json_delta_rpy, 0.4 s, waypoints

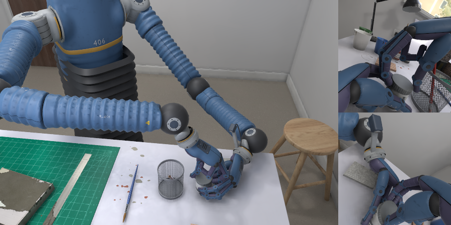R 895 -49 63, 0 0 -100, 85 53 0, 51, tips 8 6 144, 26 71 142, 9 73 143, -9 35 58. L 884 -50 24, -48 -80 -37, -86 52 0, 44, tips 16 -19 147, 24 -76 143, 7 -79 143, -10 -36 58. Camera 1272 -468 735, -63 48 -61, 61 79 -1

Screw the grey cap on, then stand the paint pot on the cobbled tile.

{"right": {"position": {"x": 1.4, "y": -0.9, "z": 8.6}, "rotation": {"roll": -0.4, "pitch": 0.0, "yaw": 23.4}, "grip": 0.55, "thumb": {"thumb_x": 4.9, "thumb_y": -6.6, "thumb_z": -0.3}, "index": {"index_x": -1.4, "index_y": 12.1, "index_z": 0.2}, "middle": {"middle_x": -1.7, "middle_y": 9.2, "middle_z": -0.7}, "ring": {"ring_x": 0.0, "ring_y": -2.0, "ring_z": 6.0}}, "left": {"position": {"x": -0.6, "y": 0.0, "z": -0.4}, "rotation": {"roll": 0.1, "pitch": -0.4, "yaw": 0.9}, "grip": 0.25, "thumb": {"thumb_x": 3.8, "thumb_y": -39.0, "thumb_z": -5.0}, "index": {"index_x": -3.9, "index_y": 27.7, "index_z": -9.1}, "middle": {"middle_x": -0.8, "middle_y": 26.8, "middle_z": -9.9}, "ring": {"ring_x": 0.0, "ring_y": 0.0, "ring_z": -0.1}}}
